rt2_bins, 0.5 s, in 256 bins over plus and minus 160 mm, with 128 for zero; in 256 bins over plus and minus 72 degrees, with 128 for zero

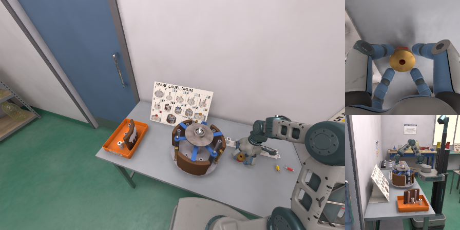R 470 -110 39, 0 0 -100, -47 88 1, 54, tips 0 -36 158, 38 0 158, 0 38 158, -38 0 158. Base. Camera 18 186 739, 68 20 -71, 28 -96 0

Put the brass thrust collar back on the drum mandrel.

0 128 128 125 128 128 128 208 128 134 126 119 128 125 128 119 125 137 128 125 128 128 128
